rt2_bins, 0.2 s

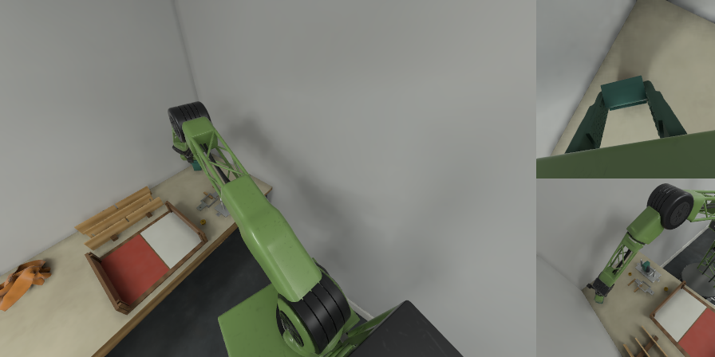R 1167 85 64, 43 -19 -88, -41 -91 0, 52. Camera 12 154 882, 63 -36 -69, -50 -87 0

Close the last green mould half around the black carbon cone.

0 128 128 128 128 128 128 153
